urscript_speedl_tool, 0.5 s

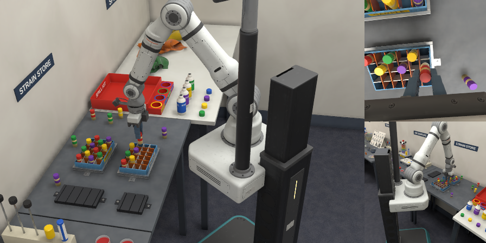R -224 1087 1486, 0 100 1, 22 -1 97, 21. Base. Camera 1190, -2 57 82, 100 4 0

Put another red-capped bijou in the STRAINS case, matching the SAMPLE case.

speedl(in_tool([0.002, -0.002, 0.026, 0.02, 0.01, 0.00]), a=5)
rq_move(225)
set_base([0.000, 0.000, 0.000])
